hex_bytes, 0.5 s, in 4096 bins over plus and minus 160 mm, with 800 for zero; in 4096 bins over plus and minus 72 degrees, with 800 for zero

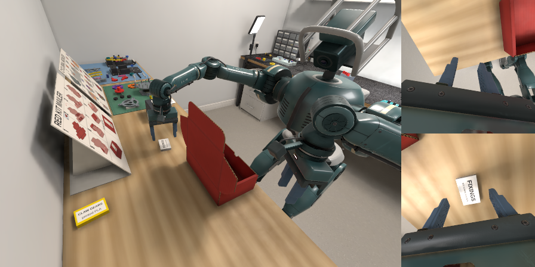R -129 476 625, 0 100 0, -94 0 -34, 79. L 231 365 281, -7 100 -4, 1 4 100, 40. Base. Camera 535, 3 59 81, 100 -5 0

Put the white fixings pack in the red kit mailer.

7DD7FA8B280180080748A800800800800800800A34800800800
